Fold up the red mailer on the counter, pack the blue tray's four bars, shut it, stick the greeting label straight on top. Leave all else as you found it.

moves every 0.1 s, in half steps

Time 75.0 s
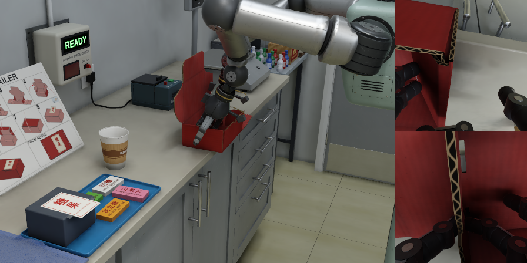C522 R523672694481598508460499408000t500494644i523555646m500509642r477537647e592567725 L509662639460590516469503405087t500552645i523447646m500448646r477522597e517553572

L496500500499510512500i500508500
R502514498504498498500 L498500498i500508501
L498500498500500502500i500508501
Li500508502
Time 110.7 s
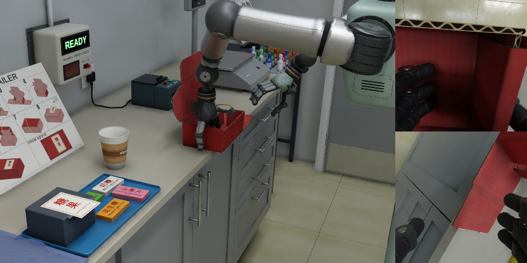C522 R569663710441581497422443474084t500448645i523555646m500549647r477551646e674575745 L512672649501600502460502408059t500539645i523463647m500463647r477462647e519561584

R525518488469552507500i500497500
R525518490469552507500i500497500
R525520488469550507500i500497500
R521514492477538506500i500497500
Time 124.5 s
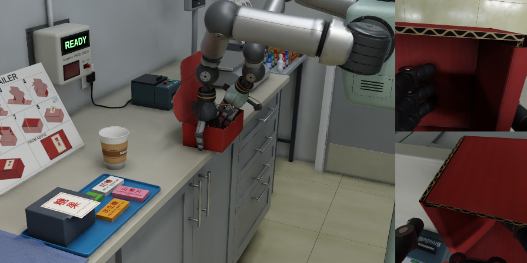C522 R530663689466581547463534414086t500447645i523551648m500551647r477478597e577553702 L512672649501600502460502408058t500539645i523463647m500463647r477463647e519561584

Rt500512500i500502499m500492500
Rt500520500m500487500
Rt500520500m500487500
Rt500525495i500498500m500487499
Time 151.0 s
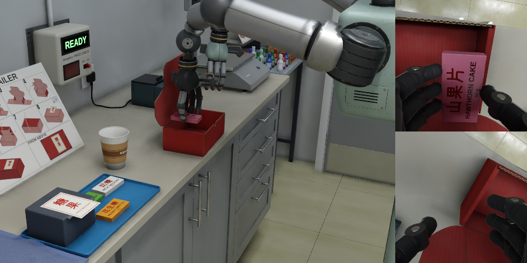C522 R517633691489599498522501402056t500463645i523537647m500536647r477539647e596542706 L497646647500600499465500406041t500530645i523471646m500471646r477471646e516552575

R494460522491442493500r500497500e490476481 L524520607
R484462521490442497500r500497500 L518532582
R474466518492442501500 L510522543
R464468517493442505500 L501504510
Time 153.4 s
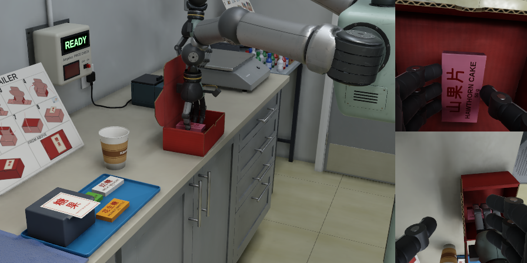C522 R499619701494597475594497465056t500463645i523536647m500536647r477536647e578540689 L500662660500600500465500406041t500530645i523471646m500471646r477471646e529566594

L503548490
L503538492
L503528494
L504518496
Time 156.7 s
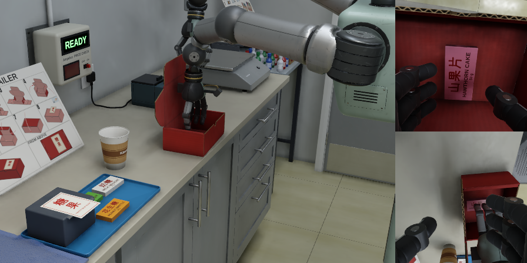C522 R499619701494597475594497465056t500463645i523536647m500536647r477536647e578540689 L501658659500600500465500407055t500537645i523465647m500465647r477464647e527565592

L497434447e465444448
L491450421e451456425
L483466400500504498500
L476478387500508498500
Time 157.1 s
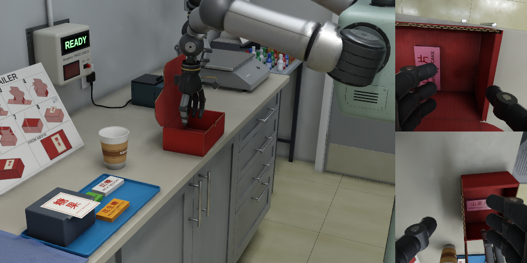C522 R499619701494597475594497465056t500463645i523536647m500536647r477536647e578540689 L498649644500600500463500407055t500537645i523465647m500465647r477464647e516554574

L468486387498518498500
L459490398498530498500
L448494409498544500500e484480434
L439500418500554500500e491482449
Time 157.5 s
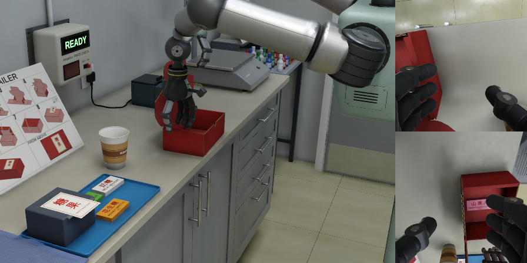C522 R499619700494597475594497465056t500463645i523536647m500536647r477536647e578540689 L487647620499600500439500421055t500537645i523465647m500465647r477464647e509549554

L435502424500558498500e494488459
L435502424498560498500
L433500425498562500500e495500467
L433500425500562500500e493508467
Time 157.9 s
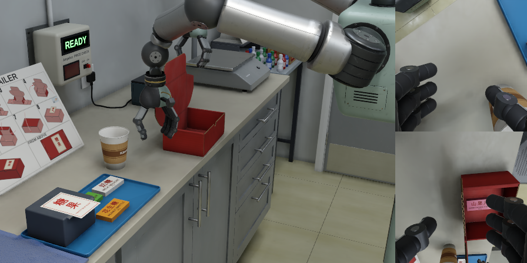C522 R499619701494597475594497465056t500463645i523536647m500536647r477536647e578540689 L471647604500600500410500456055t500537645i523465647m500465647r477464647e507546544

L435500424500560500500e493512469
L435500424500562500500e492518473
L437502426500562500500e492524481
L435502426500562500500e491528487
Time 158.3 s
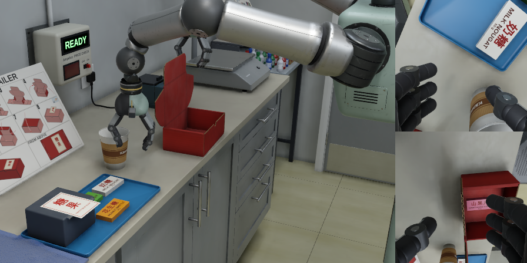C522 R499619700494597475594497465056t500463645i523536647m500536647r477536647e578540689 L458648589500600500400500496055t500537645i523465647m500465647r477464647e506549536

L435502426500562500500e492526495
L436502428500560500500e493526505
L449520441500548500500e493536513
L471550465500530502500e492548519
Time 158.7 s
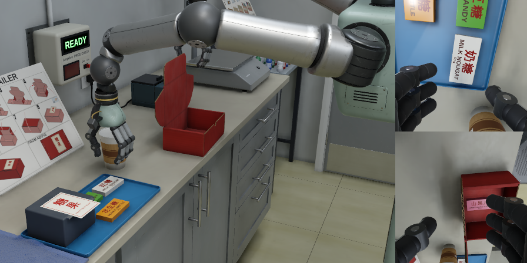C522 R499619700494597475593497465056t500463645i523536647m500536647r477536647e578540689 L443652573501600501408500539055t500537645i523465647m500465647r477464647e504555534

L491552487498514502500e493548513
L500526496
hold
hold
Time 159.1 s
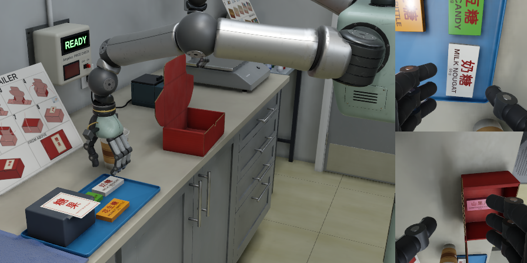C522 R499619700494597475594497465056t500463645i523536647m500536647r477536647e578540689 L442658572500600500410500543055t500537645i523465647m500465647r477464647e503560535

hold
hold
R504500498
L504498502
hold
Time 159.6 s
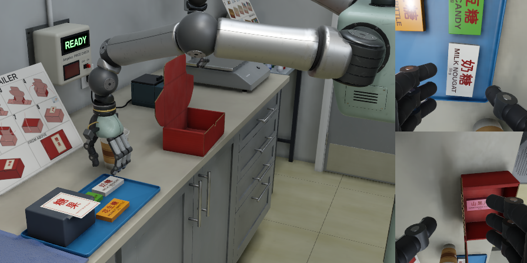C522 R499619700494597475594497465056t500463645i523536647m500536647r477536647e578540689 L442657573500600500410500543055t500537645i523465647m500465647r477464647e503560535

hold
hold
L502522498500502500500
L500544498500504500500
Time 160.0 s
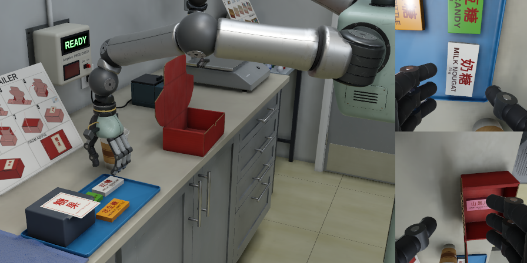C522 R499619700494597475594497465056t500463645i523536647m500536647r477536647e578540689 L442658573500600500410500543055t500537645i523465647m500465647r477464647e503562536

L502550498500504500500e498546520
L502540500e499542516
L504532498
L504522500
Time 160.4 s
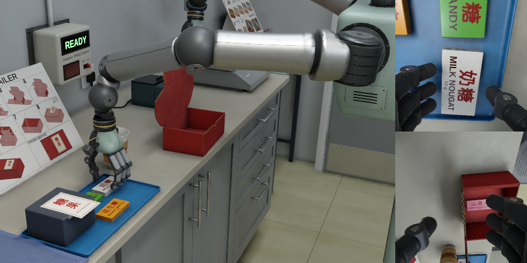C522 R499620700494597475593497465056t500463645i523536647m500536647r477536647e578540689 L442668573500600500411500545055t500537645i523465647m500465647r477464647e503569537

L504512500
hold
L504498498
hold
hold
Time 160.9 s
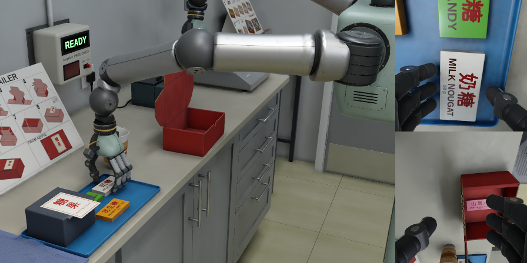C522 R499619700494597475594497465056t500463645i523536647m500536647r477536647e578540689 L442671573500600500411500545055t500537645i523465647m500465647r477464647e503570538

hold
Lt500497500i500504500m500504500r500504500
Lt500493500i500507500m500507500r500507500
Lt500490500i500510500m500510500r500510500
Lt500490500i500505500m500505500r500505500
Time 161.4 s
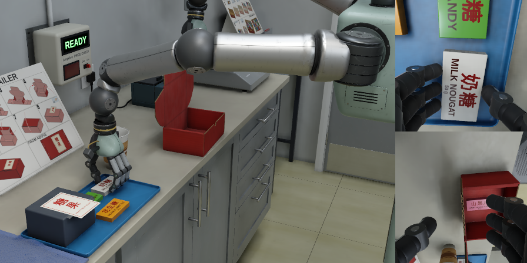C522 R499619700494597475594497465056t500463645i523536647m500536647r477536647e578540689 L442671573500600500411500545043t500532645i523471647m500471647r477471647e503570538

Lt500499500i500505500m500501500r500505500
Lt500496499i500502499m500502499r500502499
Lt500492498i500504499m500505499r500504499
Lt500488497i500505499m500506499r500505499
Li500506499r500505499
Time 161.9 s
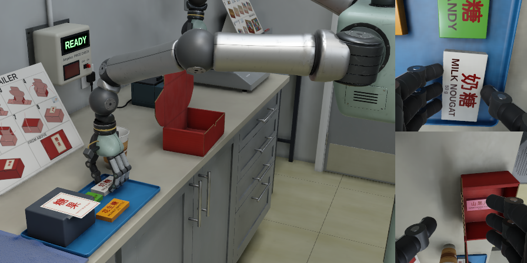C522 R499619700494597475594497465056t500463645i523536647m500536647r477536647e578540689 L442671573500600500411500545042t500531645i523472647m500472647r477471647e503570538

Lt500488497m500506499r500506499
hold
hold
L504468498
L504434498
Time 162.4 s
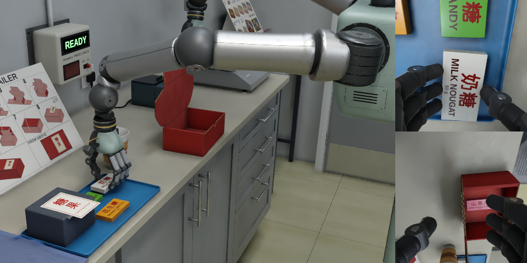C522 R499619700494597475594497465056t500463645i523536647m500536647r477536647e578540689 L442669573500600500411500545041t500531645i523472647m500472647r477472647e503569537

L504410500
L510404503500496500500
L523418514500482500500
L538442528500468500500
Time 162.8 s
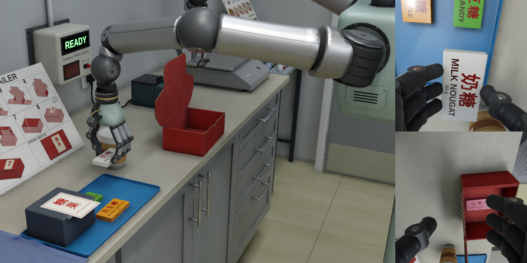C522 R499619700494597475594497465056t500463645i523536647m500536647r477536647e578540689 L444648575499600500407499536041t500531645i523472647m500472647r477472647e504558533

L551470539500456500500e502482504
L560488548500444500500e501486508
L565498554500438500500e503486512
L567498555500436500500e503490514
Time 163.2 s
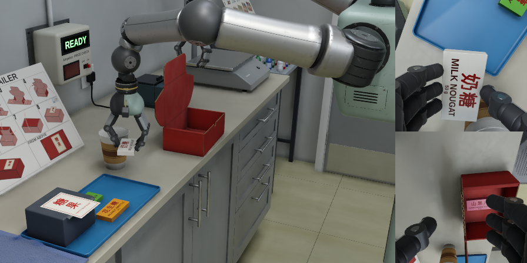C522 R499619700494597475594497465056t500463645i523536647m500536647r477536647e578540689 L455646584499600500400499501041t500531645i523472647m500472647r477472647e505553532

L567496555500438500500e502492520
L565496554500438500500e502494524
L565496554500436500500e503490528
L565498554502436500500e503492530
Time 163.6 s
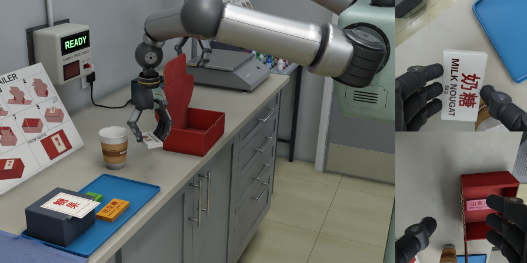C522 R499619700494597475594497465056t500463645i523536647m500536647r477536647e578540689 L471645598500600500414500449041t500531645i523472647m500472647r477472647e505550535

L563498554502438500500e503494534
L565498554500438500500e502500540
L563496558500442500500e505498549
L560498568500448500500e509498559
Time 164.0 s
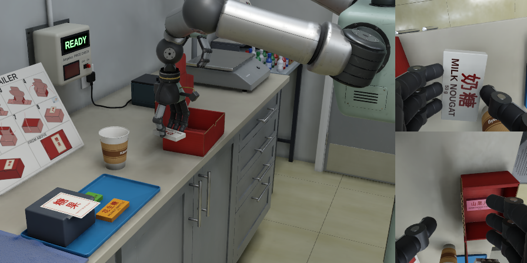C522 R499619700494597475594497465056t500463645i523536647m500536647r477536647e578540689 L483645609500600500441500419041t500531645i523472647m500472647r477472647e506549542

L551498579500458502500e511504571
L546500591500468500500e516512586
L540500604502480500500e530502605
L534500614502490500500e543500617
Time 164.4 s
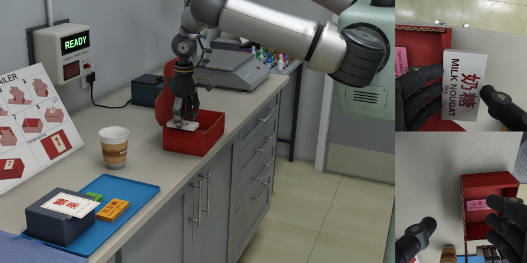C522 R499619700494597475594497465056t500463645i523536647m500536647r477536647e578540689 L494646629500600500463500407041t500531645i523472647m500472647r477472647e511549561

L531500619
L529504619
L524518605502500502500
L519530580
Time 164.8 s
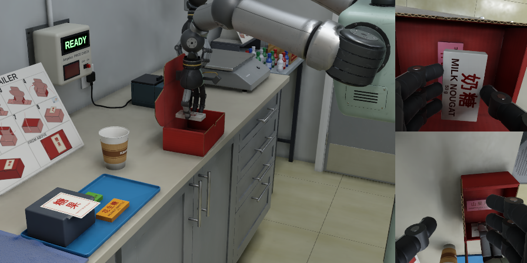C522 R499620701493597475594497465056t500463645i523536647m500536647r477536647e578540689 L500649657500600500464500407041t500531645i523472647m500472647r477472647e524555586

L508522539
L501506508
hold
hold
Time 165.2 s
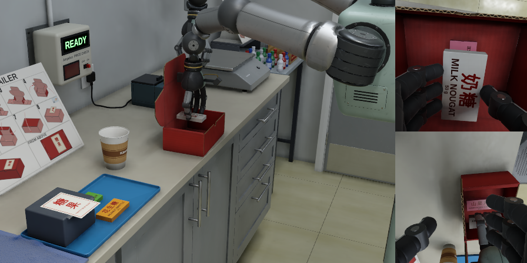C522 R499619700494597475594497465056t500463645i523536647m500536647r477536647e578540689 L501651660500600500464500407041t500531645i523472647m500472647r477472647e528559593

hold
hold
hold
L503498494
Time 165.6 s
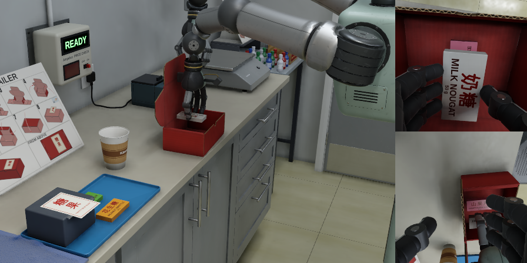C522 R499619701494597475594497465056t500463645i523536647m500536647r477536647e578540689 L501651661500600500464500407041t500531645i523472647m500472647r477472647e528559593

hold
hold
hold
hold
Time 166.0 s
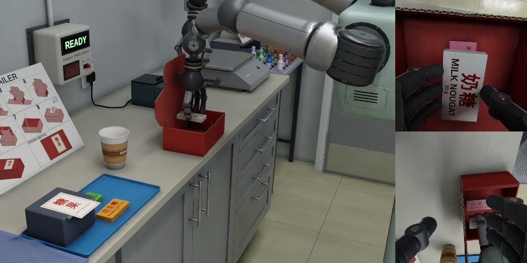C522 R499619701494597475594497465056t500463645i523536647m500536647r477536647e578540689 L501651660500600500464500407041t500531645i523472647m500472647r477472647e528558592

L503530494
L503560494
L502566496
L500554496
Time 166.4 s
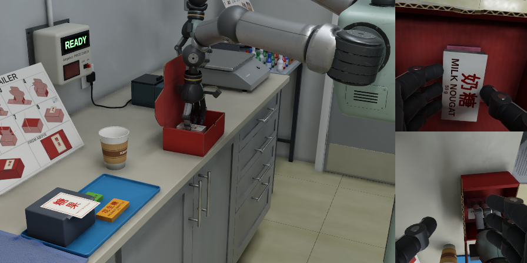C522 R499619701494597475594497465056t500463645i523536647m500536647r477536647e578540689 L501661660500600500465500407041t500531645i523472647m500472647r477472647e528565593

L502538496
L505522494
L503510494
hold
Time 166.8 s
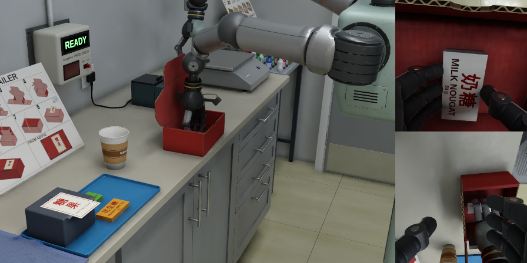C522 R499619701493597475594497465056t500463645i523536647m500536647r477536647e578540689 L501668660500600500465500407041t500531645i523472647m500472647r477472647e529569594

hold
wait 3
L501498494
hold
L503498494
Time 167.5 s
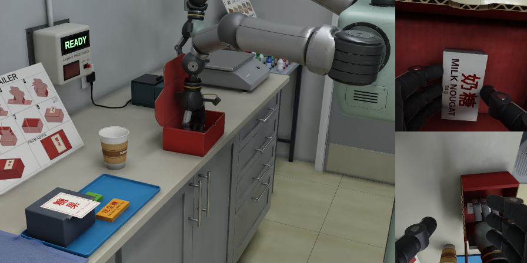C522 R499619701494597475594497465056t500463645i523536647m500536647r477536647e578540689 L501668660500600500464500407041t500531645i523472647m500472647r477472647e529570594

hold
hold
Lt500494499i500503499m500503499r500503499
Lt500499500i500501500m500501500r500500501
Lt500501500i500499500m500499500r500499500
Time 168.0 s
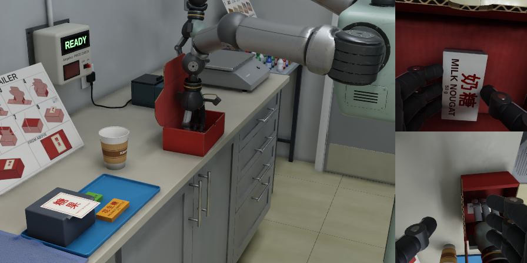C522 R499619701494597475594497465056t500463645i523536647m500536647r477536647e578540689 L501668660500600500465500406042t500531645i523472647m500471647r477471647e528569594

hold
Lt500501500i500499500m500499500r500499500
Lt500501500i500498500m500498500r500498500
Lt500505500i500495500m500495500r500495500
Lt500506500i500494500m500494500r500494500
Lt500504500
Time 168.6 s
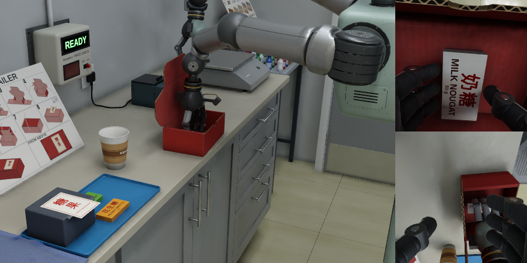C522 R499619701494597475594497465056t500463645i523536647m500536647r477536647e578540689 L501668660500600500465500407051t500536645i523467647m500467647r477466647e528569594

hold
hold
hold
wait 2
L503478494
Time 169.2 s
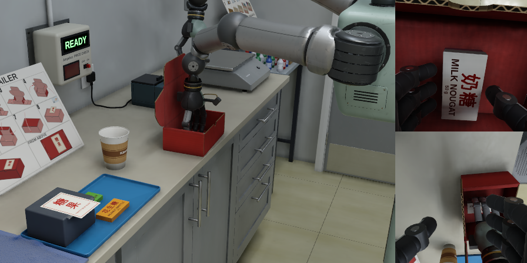C522 R499619701494597475594497465056t500463645i523536647m500536647r477536647e578540689 L501667660500600500464500407055t500537645i523465647m500464647r477464647e528569594

L503440494e498460496
L502420482
L502426462
L494444433
